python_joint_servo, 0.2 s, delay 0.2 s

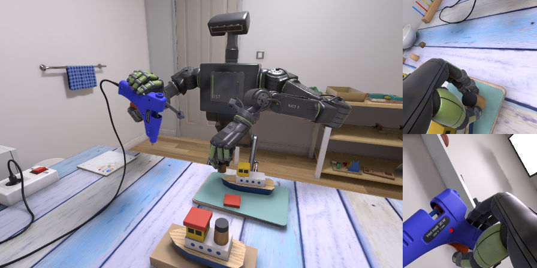R joints 51 39 -51 113 -33 -39 46, 616 -124 279, 99 -8 -15, 17 54 82, 44, tips 16 9 124, 20 67 125, 4 69 126, -13 72 122, -28 65 109. L joints 71 40 -68 103 67 -66 17, 517 92 66, 1 0 -100, -73 68 -1, 18, tips 15 -28 124, 24 -61 126, 7 -62 126, -10 -40 61, -21 -40 56. Torso joints 285. Base. Camera 1061 222 370, -88 -32 -34, -34 94 0
right.servo_j([0.896, 0.676, -0.885, 1.972, -0.572, -0.688, 0.806])
right.gripper.move(0.044)
right.move_thumb(0.016, 0.009, 0.124)
right.move_index(0.020, 0.067, 0.125)
right.move_middle(0.004, 0.069, 0.126)
right.move_ring(-0.013, 0.072, 0.122)
right.move_little(-0.028, 0.065, 0.109)
left.servo_j([1.234, 0.704, -1.190, 1.801, 1.170, -1.151, 0.294])
left.gripper.move(0.018)
left.move_thumb(0.015, -0.028, 0.124)
left.move_index(0.024, -0.061, 0.126)
left.move_middle(0.007, -0.062, 0.126)
left.move_ring(-0.010, -0.040, 0.061)
left.move_little(-0.021, -0.040, 0.056)
torso.move(0.285)
base.move(0.000, 0.000, 0.000)

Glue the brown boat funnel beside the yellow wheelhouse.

right.servo_j([0.971, 0.546, -0.962, 1.943, -0.452, -0.756, 0.708])
right.gripper.move(0.029)
right.move_thumb(0.015, 0.024, 0.123)
right.move_index(0.020, 0.062, 0.124)
right.move_middle(0.004, 0.066, 0.125)
right.move_ring(-0.012, 0.069, 0.122)
left.servo_j([1.356, 0.744, -1.114, 1.800, 1.319, -1.273, 0.248])
left.gripper.move(0.003)
left.move_thumb(0.016, -0.041, 0.121)
left.move_index(0.023, -0.055, 0.124)
left.move_middle(0.006, -0.056, 0.124)
left.move_ring(-0.010, -0.041, 0.058)
left.move_little(-0.021, -0.040, 0.053)
